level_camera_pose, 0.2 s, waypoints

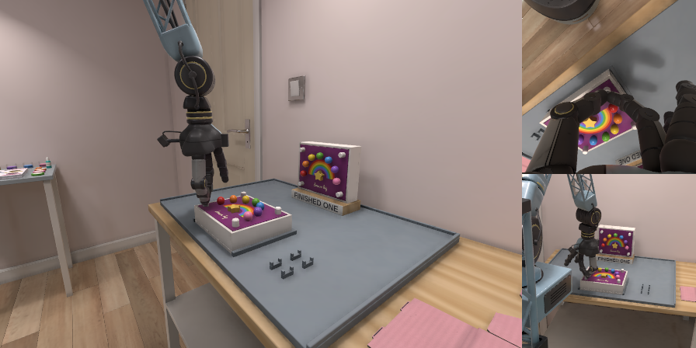R -142 185 605, 1 100 6, 3 -6 100, 0, tips 0 -13 176, 30 114 165, 0 6 174, -30 114 165. Camera 280, 0 22 98, 100 1 0
R464546401501600506503494600000t500500500i500500500m500500500r500500500

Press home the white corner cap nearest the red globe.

R464550401500600505503495600000t500503499i500501499m500498503r500501500
